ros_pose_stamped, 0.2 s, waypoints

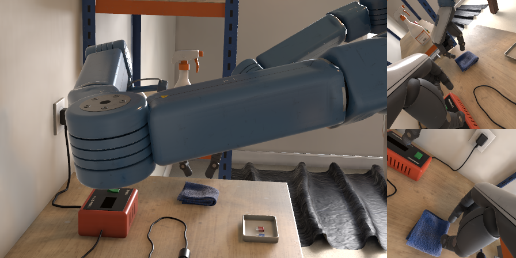R 723 92 72, 0 0 -100, 80 60 0, 18, tips 21 39 177, 21 94 178, 9 62 105, -14 57 93, -30 55 85. L 649 333 153, 0 0 -100, -53 85 0, 38, tips 21 -25 176, 22 -107 178, 9 -62 106, -14 -57 94, -30 -55 85. Camera -475 1171 589, 73 -64 -24, -66 -75 3
right_pose: {position: {x: 0.7229, y: 0.0919, z: 0.0724}, orientation: {x: -0.446, y: -0.895, z: 0.000, w: 0.002}}
right_gripper: {position: 0.0180}
right_thumb: {thumb_x: 0.0211, thumb_y: 0.0390, thumb_z: 0.1765}
right_index: {index_x: 0.0213, index_y: 0.0944, index_z: 0.1782}
right_middle: {middle_x: 0.0092, middle_y: 0.0621, middle_z: 0.1055}
right_ring: {ring_x: -0.0137, ring_y: 0.0573, ring_z: 0.0934}
right_little: {little_x: -0.0304, little_y: 0.0554, little_z: 0.0851}
left_pose: {position: {x: 0.6490, y: 0.3333, z: 0.1534}, orientation: {x: 0.274, y: -0.962, z: 0.000, w: 0.002}}
left_gripper: {position: 0.0381}
left_thumb: {thumb_x: 0.0215, thumb_y: -0.0251, thumb_z: 0.1765}
left_index: {index_x: 0.0219, index_y: -0.1073, index_z: 0.1780}
left_middle: {middle_x: 0.0086, middle_y: -0.0617, middle_z: 0.1057}
left_ring: {ring_x: -0.0143, ring_y: -0.0573, ring_z: 0.0938}
left_little: {little_x: -0.0299, little_y: -0.0555, little_z: 0.0847}

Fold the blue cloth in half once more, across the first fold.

finished: true
